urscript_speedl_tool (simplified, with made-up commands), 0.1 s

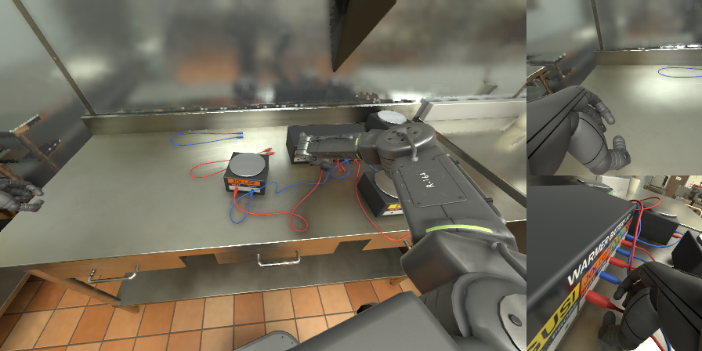R 238 539 603, -4 91 42, 100 0 8, 10, tips 14 24 91, 14 56 92, 5 37 62, -8 34 55, -18 33 50. L -513 354 273, 41 84 36, 64 2 -77, 10, tips 15 -24 90, 14 -56 92, 5 -36 62, -9 -34 55, -18 -33 50. Base. Head -20 45. Camera 563, 0 71 71, 100 0 0

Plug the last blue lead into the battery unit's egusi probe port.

right: speedl(in_tool([-0.013, 0.009, -0.076, 0.00, 0.00, 0.00]), a=5)
right: rq_move(223)
right: set_thumb([0.000, 0.000, 0.000])
right: set_index([0.000, 0.000, 0.000])
right: set_middle([0.000, 0.000, 0.000])
right: set_ring([0.000, 0.000, 0.000])
right: set_little([0.000, 0.000, 0.000])
left: speedl(in_tool([0.000, 0.000, 0.000, 0.00, 0.00, 0.00]), a=5)
left: rq_move(223)
left: set_thumb([0.000, 0.000, 0.000])
left: set_index([0.000, 0.000, 0.000])
left: set_middle([0.000, 0.000, 0.000])
left: set_ring([0.000, 0.000, 0.000])
left: set_little([0.000, 0.000, 0.000])
set_base([0.000, 0.000, 0.00])
set_head([0.00, 0.00])
